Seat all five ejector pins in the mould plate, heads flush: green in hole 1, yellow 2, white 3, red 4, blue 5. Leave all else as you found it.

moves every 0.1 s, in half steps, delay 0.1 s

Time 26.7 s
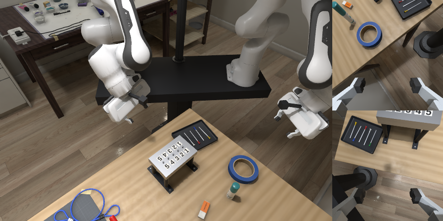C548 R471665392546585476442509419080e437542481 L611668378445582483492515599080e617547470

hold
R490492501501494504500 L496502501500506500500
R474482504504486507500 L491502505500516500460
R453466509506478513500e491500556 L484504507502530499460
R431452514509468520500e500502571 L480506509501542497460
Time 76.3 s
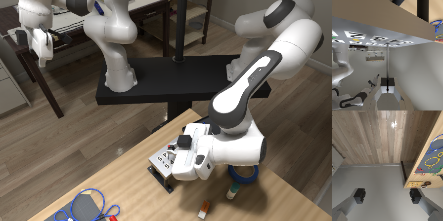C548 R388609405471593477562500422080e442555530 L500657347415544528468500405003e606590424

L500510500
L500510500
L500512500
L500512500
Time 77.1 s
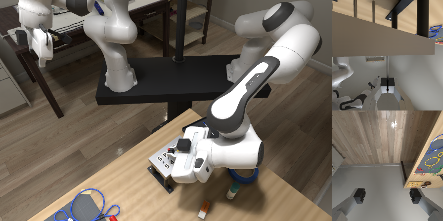C548 R388609405471593477562500422080e442555530 L500662347415544528468500405003e606592423

L500512500
L500512500
L500512500
L502512499
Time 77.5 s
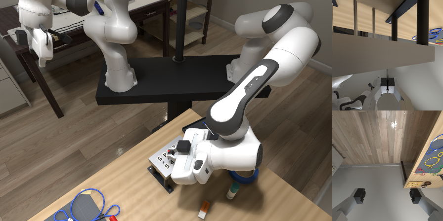C548 R388609405471593477562500422080e442555530 L500665347415544528468500405003e605594423

L500510500
L500512500
L500512500
L502510499
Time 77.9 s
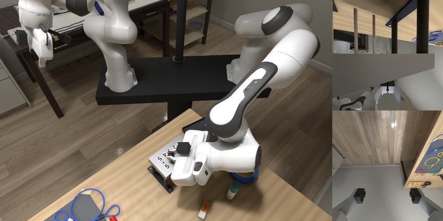C548 R388609405471593477562500422080e442555530 L500667347415544528468500405003e605595422

L500510500
L500512500
L500510500
L500506500
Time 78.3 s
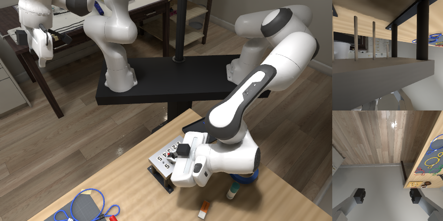C548 R388609405471593477562500422080e442555530 L500670347415544528468500405003e605596422

hold
hold
L500498500500500500512
hold
hold
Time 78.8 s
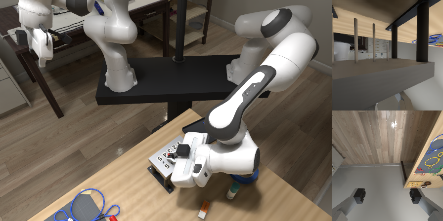C548 R388609405471593477562500422080e442555530 L500670347415544528468500405003e605597422

hold
hold
hold
hold
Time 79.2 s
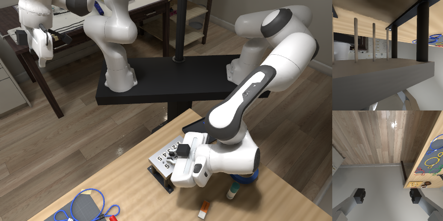C548 R388609405471593477562500422080e442555530 L500670347415544528468500405015e605597422

L503492501499500498500
L503480503
L512474517496506489500
L528482539492514475500
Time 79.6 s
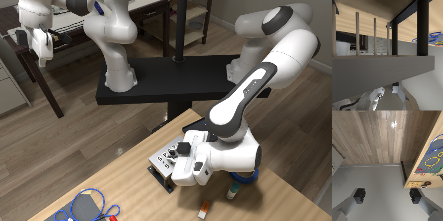C548 R388609405471593477562500422080e442555530 L501668347415544528469500405015e605595422

L542492558484520463500
L552506569479524456500
L556514576476526453500
L559518577474528452500
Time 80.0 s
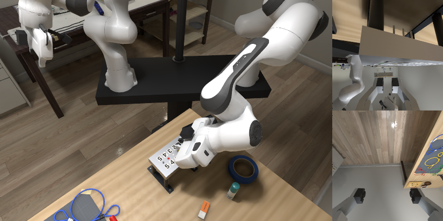C548 R388609405471593477562500422080e442555530 L509666359433566532456500410015e605579430

L558522576470528453500
L556524574468528454500
L555530572467528456500
L555534571465528457500
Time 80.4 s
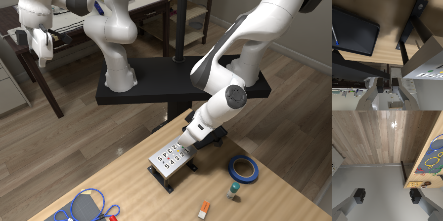C548 R388609405471593477562500422080e442555530 L523672378470593523437499422015e600563444

L556540568462526460500
L553542567460526462500
L553546565458528463500
L550546564457528466500e467484549
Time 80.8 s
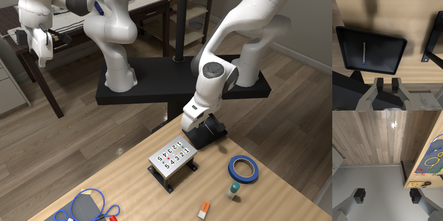C548 R388609405471593477562500422080e442555530 L535680392501600498423499436015e595555458

L543544562459524471500e464490539
L537544555463522476500
L529540537474516485500
L514530517489508493500
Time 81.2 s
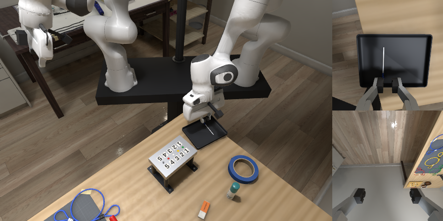C548 R388609405471593477562500422080e442555530 L544690405517593468413499451015e588553465

L504518505497502497500
hold
L501502502501500497500
hold
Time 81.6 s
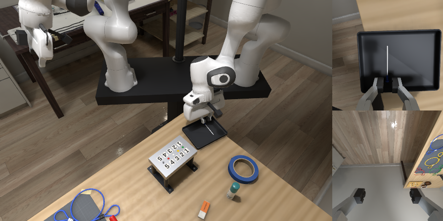C548 R388609405471593477562500422080e442555530 L545693406518592465412499453015e586554465

hold
L500506500
L499510498
L502516499
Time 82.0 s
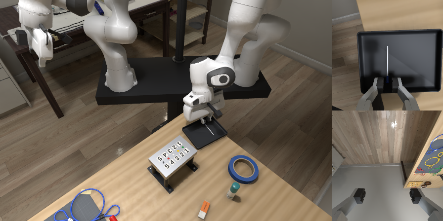C548 R388609405471593477562500422080e442555530 L545694406519592465412500453015e586554464

L502520499
L500522500
L499516498
L500512500
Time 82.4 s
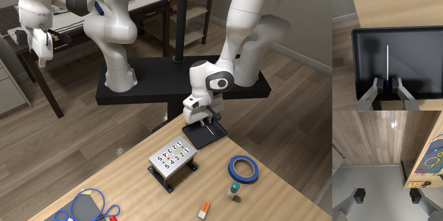C548 R388609405471593477562500422080e442555530 L545698406519592465412500453015e583557462

L500508500
L500504500
hold
hold
L500500500500500500486
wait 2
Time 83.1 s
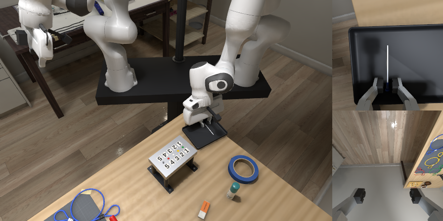C548 R388609405471593477562500422080e442555530 L545699406519592465412500453015e582558460

hold
hold
hold
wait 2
L500486500
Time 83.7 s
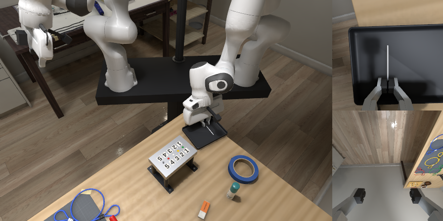C548 R388609405471593477562500422080e442555530 L545699406519592465412500453003e582558460

L500466500501500502500
L497440497508496506500
L491424490518490509500
L479424473526484515500
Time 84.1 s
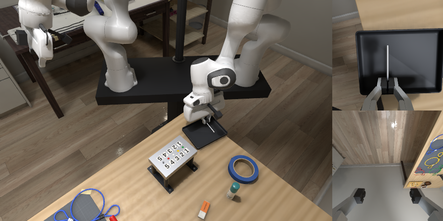C548 R388609405471593477562500422080e442555530 L545692406517593468412500452003e587554464

L468434460532480519500e537488503
L460440448535478524500e528500482
L450438438537478530500
L442438433538476534500
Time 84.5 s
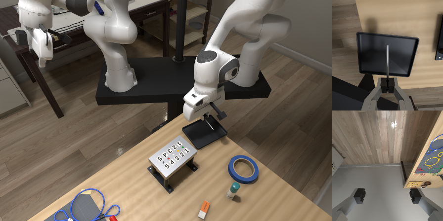C548 R388609405471593477562500422080e442555530 L538677397507599491420500440003e595550466

L441440429538474534500
L440442427537476536500
L439444423536476539500
L438450421534474539500
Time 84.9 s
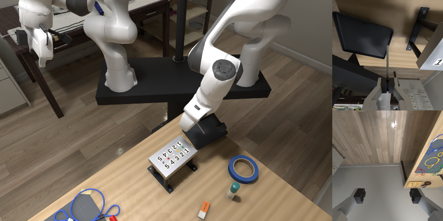C548 R388609405470593477562500422080e443555530 L525663382481596518432500427003e597555456

L435456418531474543500
L435462416529474543500
L436468414527474544500
L436474414526474546500
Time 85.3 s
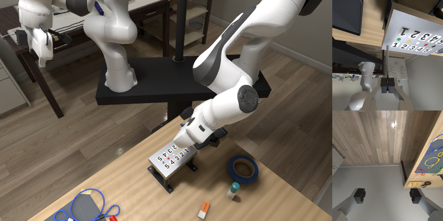C548 R388609405470593477562500422080e443555530 L511653364448579532447500415003e599567441

L434480414524474547500
L445500428520476542500
L463530451515480533500
L483544474509486522500
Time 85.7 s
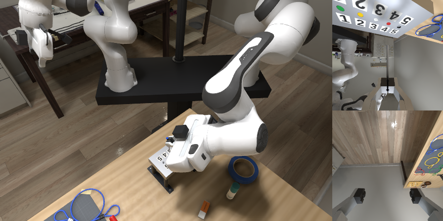C548 R388609405470593477562500422080e443555530 L499647348423555533461500408003e599585428

L493538492
L496524501501498502500
hold
hold
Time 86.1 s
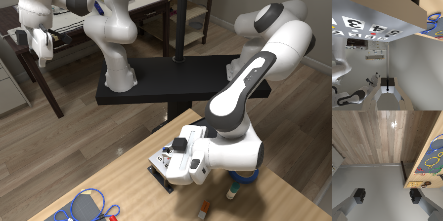C548 R388609405471593477562500422080e442555530 L496654343414542529468500405003e599593424

hold
L500502500
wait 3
L500502500
L500506500
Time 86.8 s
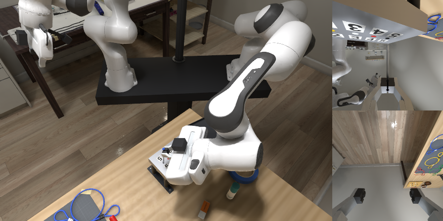C548 R388609405471593477562500422080e442555530 L496655343414542529468500405003e599593424

L499510503
L499512503
L498512501
L500512500
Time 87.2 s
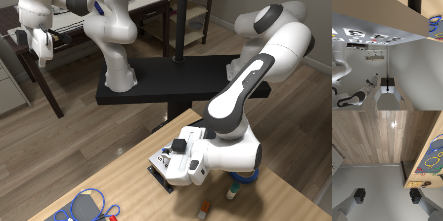C548 R388609405471593477562500422080e442555530 L496656343414542529468500405003e599594424

L500510500
L502510499
L500510500
L500512500
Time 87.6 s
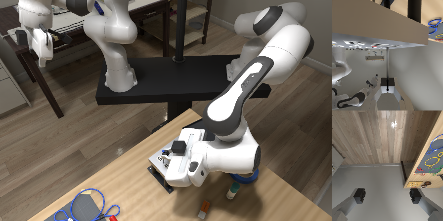C548 R388609405471593477562500422080e442555530 L496659343414542529468500405003e599595423

L500510500
L500510500
L500510500
L500512500
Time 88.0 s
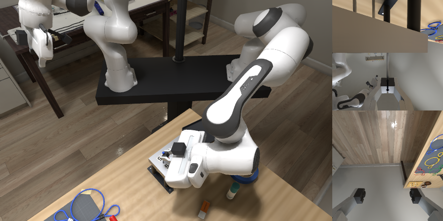C548 R388609405471593477562500422080e442555530 L496661343414542529468500405003e599596423

L500512500
L500510500
L500510500
L500510500
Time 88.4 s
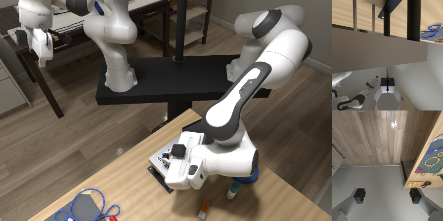C548 R388609405471593477562500422080e442555530 L496664343414542529468500405003e599598422

L500512500
L500512500
L500512500
L500510500
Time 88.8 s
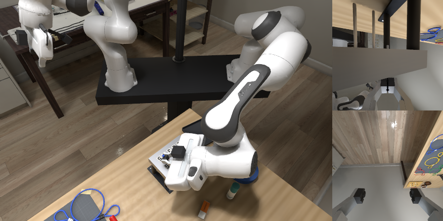C548 R388609405471593477562500422080e442555530 L496666343414542529468500405003e598599422

L500510500
L500510500
L500510500
L500510500
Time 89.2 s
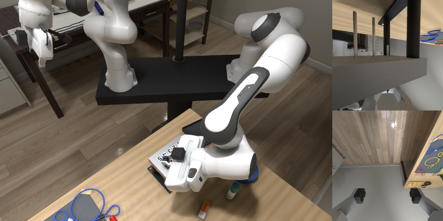C548 R388609405471593477562500422080e442555530 L496669343414542529468500405003e598600422

L500508500
hold
hold
hold
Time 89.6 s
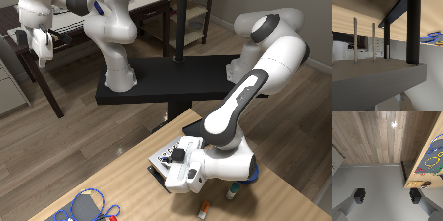C548 R388609405471593477562500422080e442555530 L496670343414542529468500405003e598601421

L500500500500500500512
hold
hold
hold
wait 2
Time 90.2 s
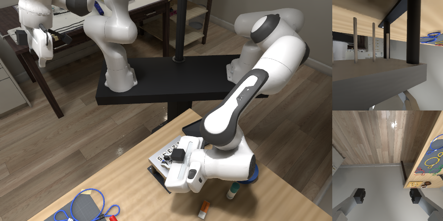C548 R388609405471593477562500422080e442555530 L496670343414542529468500405015e598601421

L500492500
L500476500499500498500
L503448501495504491500
L503420503491510480500
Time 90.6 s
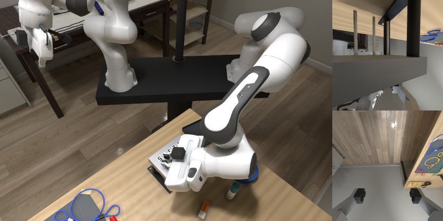C548 R388609405471593477562500422080e442555530 L496667343415543529468500405015e598600422

L516416516488516468500
L538438538483520459500
L560478556477522457500
L573516569476524457500
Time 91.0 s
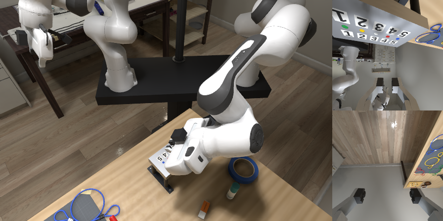C548 R388609405471593477562500422080e442555530 L502652349432566532456499410015e597585428

L580544577476524457500
L582552578476522457500
L582554576472522459500
L581554574470524459500
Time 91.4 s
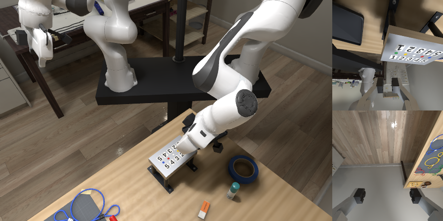C548 R388609405471593477562500422080e442555530 L516659363457586528444499417015e598567441

L582554576470524459500
L581554574467524462500
L581554574465522465500
L581552574464522466500
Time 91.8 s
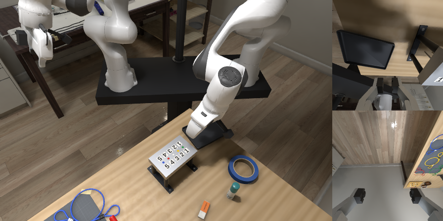C548 R388609405471593477562500422080e442555530 L536672382490599508429499430015e597556456

L576550572464522468500
L570546566467520471500e486484542
L564544559469518475500e480490534
L553542554472518480500e478498522
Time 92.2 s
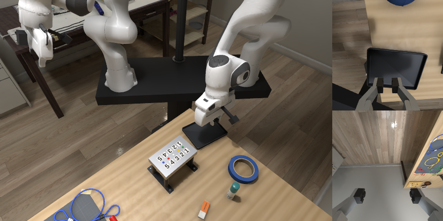C548 R388609405471593477562500422080e442555530 L552682396512598482419499442015e596550467

L550544549475516483500e472504511
L533538531484510489500e473508500
L515528514494504494500e477510493
L505516503
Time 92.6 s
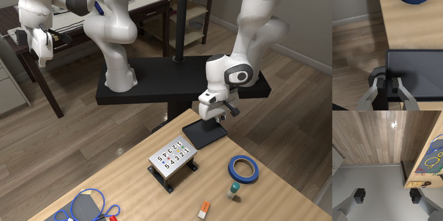C548 R388609405471593477562500422080e442555530 L561691405519592465413499450015e590550469

hold
hold
L500500500
hold
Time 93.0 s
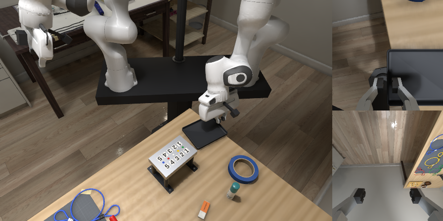C548 R388609405471593477562500422080e442555530 L561692406520591465413500450015e589551468

hold
L500506500
L500510500
L500516500
L500520500
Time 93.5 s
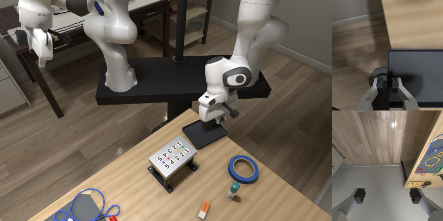C548 R388609405471593477562500422080e442555530 L561693405520591465414500450015e588552468

L501522502
L500516500
L500512500
L499508498
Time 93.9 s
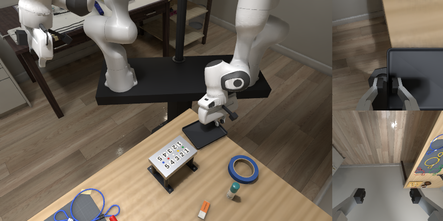C548 R388609405470593477562500422080e442555530 L561697406520591465413500450015e584554465

hold
hold
L500500500500500500486
hold
hold
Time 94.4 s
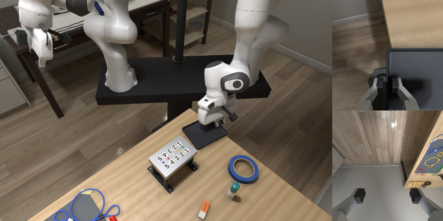C548 R388609405471593477562500422080e442555530 L561698405520591465413500450015e583555464

hold
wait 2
L497500499
L492500494
L482500489
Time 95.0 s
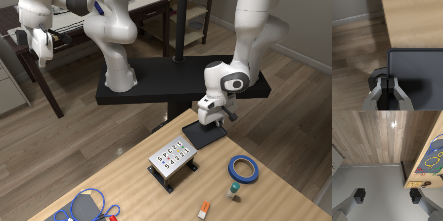C548 R388609405471593477562500422080e442555530 L561698405520591465413500450003e583555464

L474500485
L469500483
L466500480
L466500480
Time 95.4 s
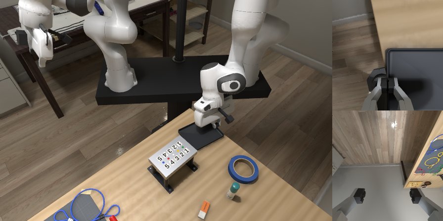C548 R388609405470593477562500422080e442555530 L556698402521591465414501450003e582557463

L471500482
L481500487
L489500493
hold
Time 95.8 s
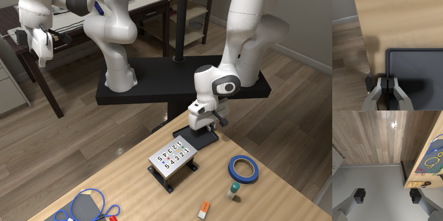C548 R388609405470593477562500422080e443555530 L550698398521592465414501450003e580558462

L497500499
hold
hold
L500500500500500500512
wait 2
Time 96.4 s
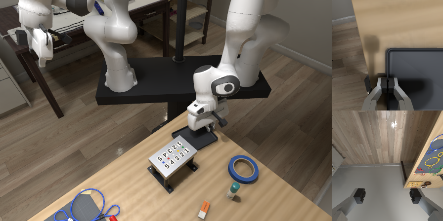C548 R388609405471593477562500422080e442555530 L549698398520591465413500450003e579558462

hold
L500498500
L500486500
L501470504
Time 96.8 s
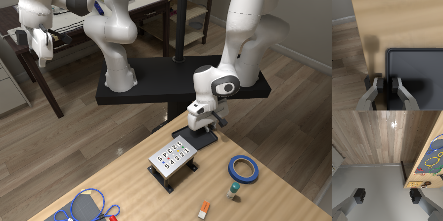C548 R388609405471593477562500422080e442555530 L549698398520591465413500450015e579558462

L509450514
L519434527
L529426543
L538426557500498500526
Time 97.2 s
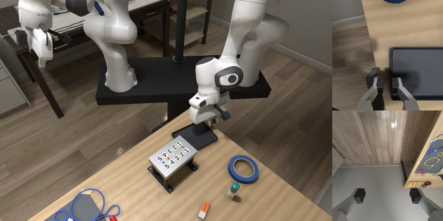C548 R388609405471593477562500422080e442555530 L551688401520591465413500450015e588551469

L541428562
L544428563
L544426563
L541430560
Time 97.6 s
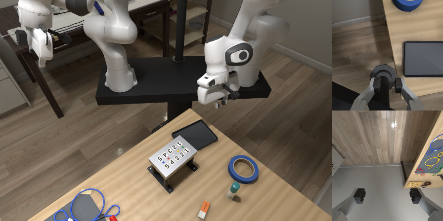C548 R388609405471593477562500422080e442555530 L560672414520591464414499450036e607542487

L532446546e593506573
L521464531
L511484515
hold
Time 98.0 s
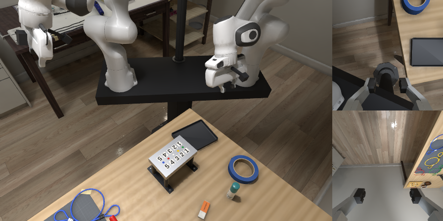C548 R388609405471593477562500422080e442555530 L566660424520591464414499450041e627543504

L500500500
hold
hold
hold
